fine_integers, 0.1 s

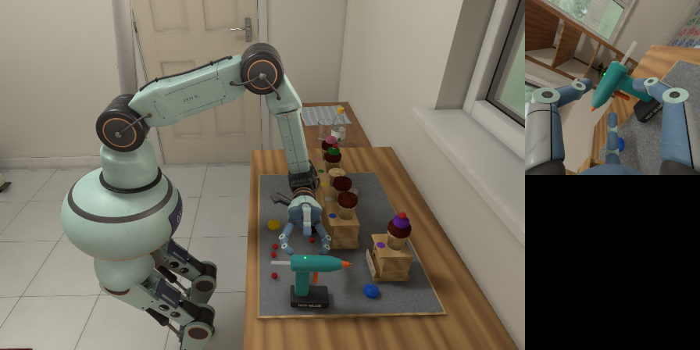R 412 -248 887, -9 -99 -5, 0 5 -100, 66, tips 0 -41 146, 36 21 146, -36 20 146. Base. Camera 305 -843 1487, 1 83 -56, 100 -3 -3
41236,-24843,88654,-900,-22280,21174,6637,0,-4102,14611,3571,2071,14625,-3585,2040,14599,0,0,0

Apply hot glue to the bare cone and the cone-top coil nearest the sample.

41015,-26832,88237,-913,-22286,21159,6666,0,-4122,14614,3580,2067,14620,-3614,2051,14604,16,5,-1
